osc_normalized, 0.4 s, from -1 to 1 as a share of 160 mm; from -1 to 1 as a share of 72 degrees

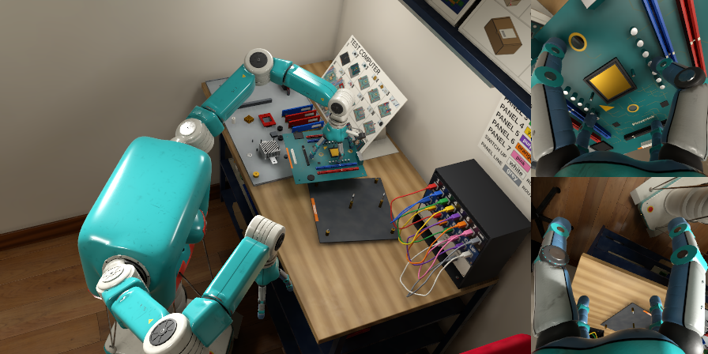R 367 -176 242, 0 -1 -100, -24 97 -1, 126, tips 0 -73 123, 72 0 123, 0 72 123, -72 0 123. L 481 474 120, 1 0 -100, 54 -84 0, 92, tips 0 52 123, 76 0 121, 0 -53 123, -75 0 122. Base. Camera 454 -805 1326, -10 67 -73, 98 21 5

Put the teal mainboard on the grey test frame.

[0.000, 0.000, 0.000, 0.000, 0.000, 0.000, -1.00, 0.000, 0.000, 0.000, 0.000, 0.000, 0.000, 0.000, 0.000, 0.000, 0.000, 0.000, 0.000, 0.447, -0.457, 0.016, 0.002, 0.002, -0.029, -0.22, 0.000, 0.000, 0.000, 0.000, 0.000, 0.000, 0.000, 0.000, 0.000, 0.000, 0.000, 0.000, 0.000, 0.000, 0.000]
